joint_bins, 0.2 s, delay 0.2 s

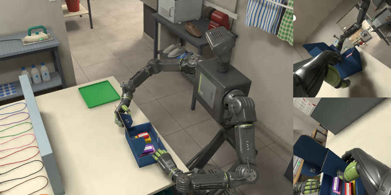R joints 56 53 -66 96 104 -32 61, 535 -104 147, -11 95 -28, 92 -1 -40, 32, tips 16 30 122, 21 74 125, 4 78 124, -12 80 122, -27 82 109. L joints 19 47 -28 89 132 -64 -89, 425 160 56, 10 -69 -71, -10 71 -70, 67, tips 15 -6 124, 21 -87 125, 4 -89 125, -13 -88 121, -27 -87 109. Torso joints 456. Base. Camera 835 1027 1180, -28 -75 -60, -94 35 0

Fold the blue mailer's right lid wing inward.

131 127 122 132 113 136 148 84 129 137 126 128 123 128 128 131 128 128 125 128 128 125 128 128 128 128 128 128 128 128 138 128 128 128 128 128 129 128 129 128 128 128 128 128 128 128 128 128 128 128
